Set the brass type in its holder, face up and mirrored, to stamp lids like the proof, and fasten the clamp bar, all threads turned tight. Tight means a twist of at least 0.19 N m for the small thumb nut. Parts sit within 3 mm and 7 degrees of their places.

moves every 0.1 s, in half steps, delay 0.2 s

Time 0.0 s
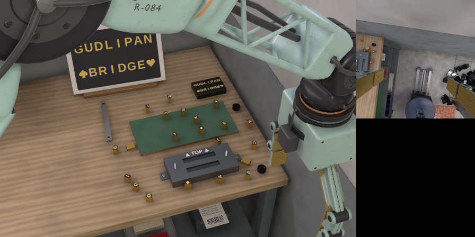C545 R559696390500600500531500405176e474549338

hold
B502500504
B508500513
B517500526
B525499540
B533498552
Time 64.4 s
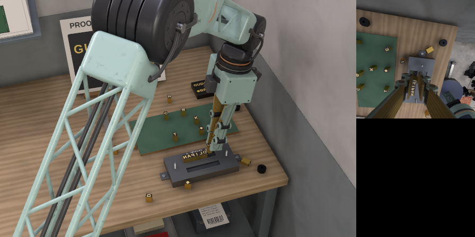C545 R526754481484598485530490405015e491607408

R497510499502500499500
R496508501
R496512501
R497514499
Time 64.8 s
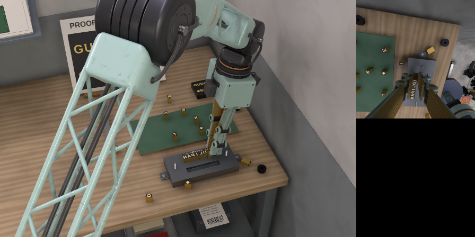C545 R526757481485598485530490405015e492608409

hold
R497514499
hold
hold
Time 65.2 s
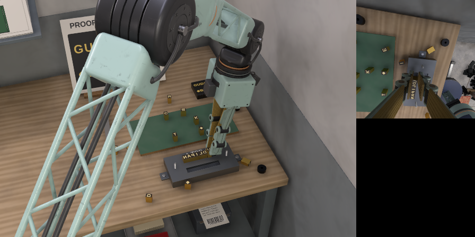C545 R526757481484598484530489405015e492608410

R499506498504500499500
R499498498508500502500
R502486499511500502500
R502476499509500503500
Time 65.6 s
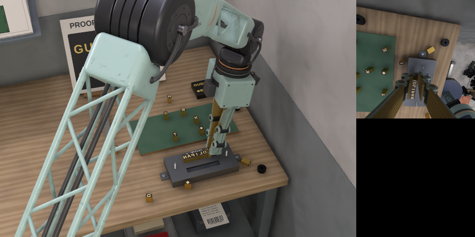C545 R526757481485598485530490405015e492608409

R502472499509500503500
R503478501508500504500
R503488501
hold
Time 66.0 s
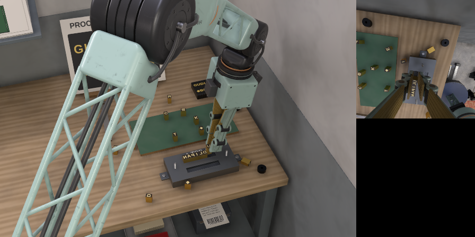C545 R526753481483598493530498405015e491603404

hold
hold
R499504498506500501500
R501508497512500504500
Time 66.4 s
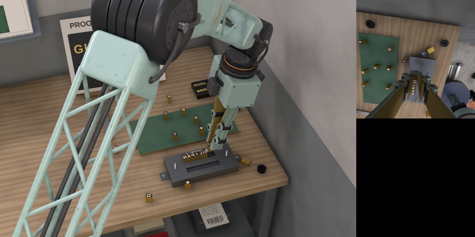C545 R527752481482598494530500405015e492602403

R501516497
R502520499
R500522500
R500516500
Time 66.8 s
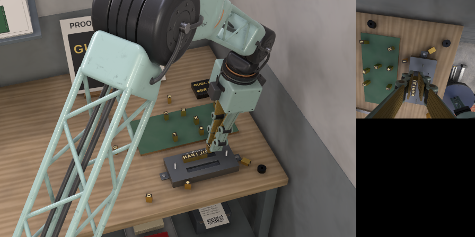C545 R527753481480598500530506405015e493601401

R497512499
R497510499
R497508499
R497508499
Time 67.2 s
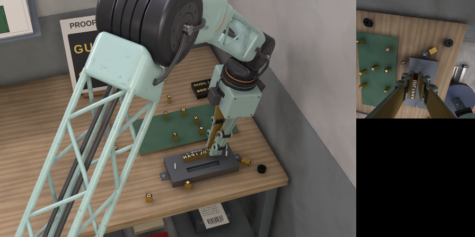C545 R526757481480598499530505405015e494603402

hold
hold
hold
R497502499500500500510
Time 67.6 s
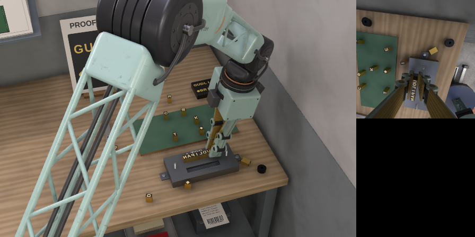C545 R526759481480598500530506405015e494603402

R497502499500500500506
hold
hold
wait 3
R500500500
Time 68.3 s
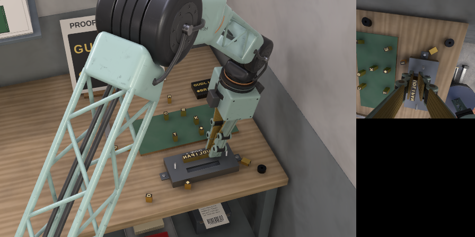C545 R526759481481598500530506405015e494603402

R503492501
R504478499
R488468501504482499505
R459468504511450498500
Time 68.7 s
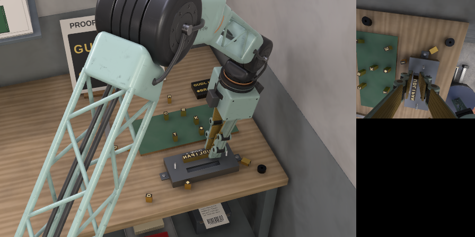C545 R526758481480598499530505405021e494603402

R432478508514426495500
R418490508514414493500
R415498510514410493500
R414500508513410494500
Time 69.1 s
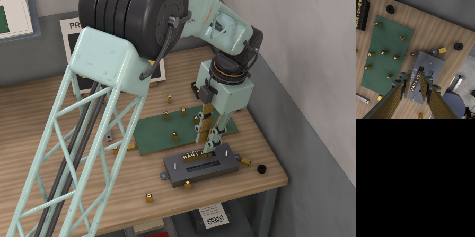C545 R518752481482598500559511420026e487597400

R412502507511410495500
R411500508511410495500
R412500510509410496500
R414502508507410495500
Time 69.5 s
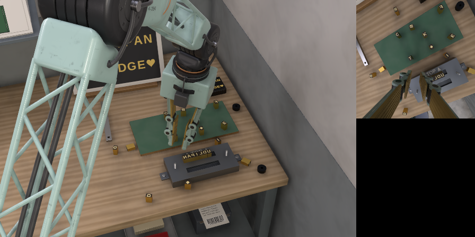C545 R500752483488599500596511476026e474593400

R414500508507408495500
R412500507507408495500
R414500508507410495500
R414502508505410497500
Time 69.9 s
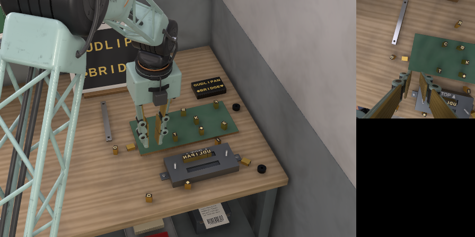C545 R481753485494600499590506544026e461590401

R417504506502412496500
R424510506502420496500
R440518505501438497500
R463524503500462500500
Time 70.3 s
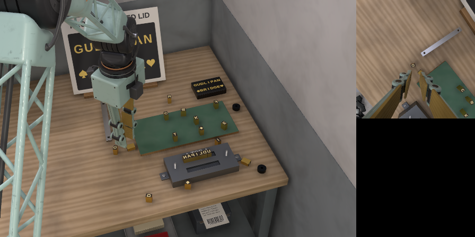C545 R462753487499600500542501591026e449588402

R484522501501482502500
hold
hold
hold
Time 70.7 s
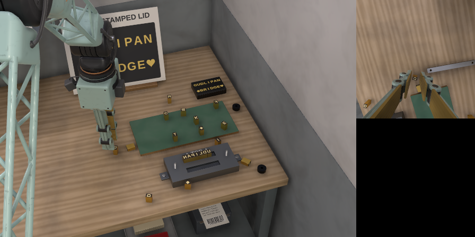C545 R453757488501600500510500600026e443589405

hold
R500510500
R500520500
R501524502
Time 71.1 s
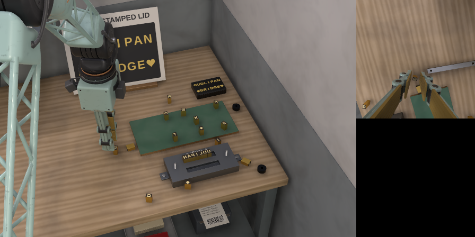C545 R453758488500600500510500600026e444589405

R500520500500500500474
R500512500
hold
hold
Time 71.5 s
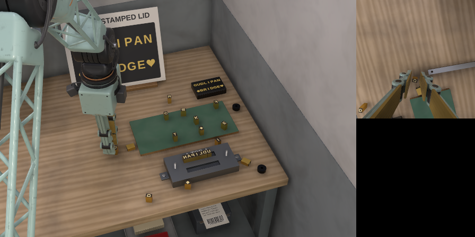C545 R453762488500600500510500599026e444592407

hold
hold
R500498500
R500484500
